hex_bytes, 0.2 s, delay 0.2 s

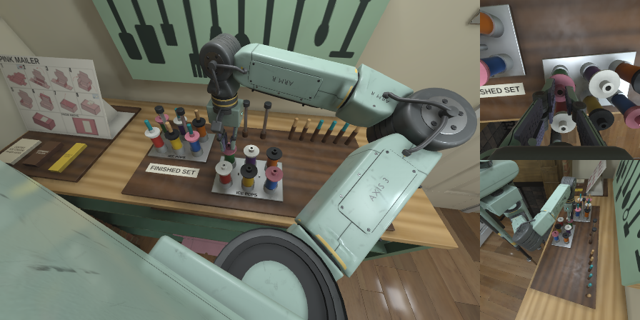R -37 372 356, 0 100 -1, 97 0 -23, 16. Base. Head 26 52. Camera 514, 0 79 62, 100 0 0

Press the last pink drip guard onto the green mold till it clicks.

805800873800800800FF4800800800800800
